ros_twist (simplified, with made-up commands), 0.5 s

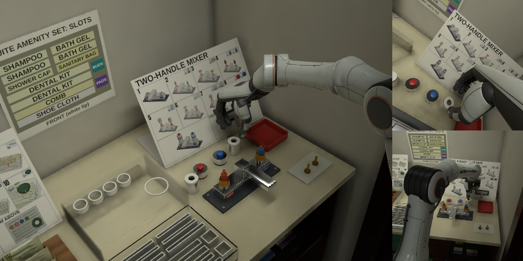R 737 -130 105, 0 1 -100, 100 1 0, 50, tips 22 31 177, 34 103 178, 9 102 178, -14 57 94, -30 55 85. Base. Camera -11 595 964, 61 -47 -64, -64 -76 -6

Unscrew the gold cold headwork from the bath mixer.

twist: {linear: {x: 0.000, y: 0.000, z: 0.046}, angular: {x: 0.00, y: 0.00, z: 0.00}}
gripper: {position: 0.051}
thumb: {thumb_x: 0.000, thumb_y: 0.000, thumb_z: 0.000}
index: {index_x: 0.000, index_y: 0.000, index_z: 0.000}
middle: {middle_x: 0.000, middle_y: 0.000, middle_z: 0.000}
ring: {ring_x: 0.000, ring_y: 0.000, ring_z: 0.000}
little: {little_x: 0.000, little_y: 0.000, little_z: 0.000}
cmd_vel: {linear: {x: 0.000, y: 0.000}, angular: {z: 0.000}}
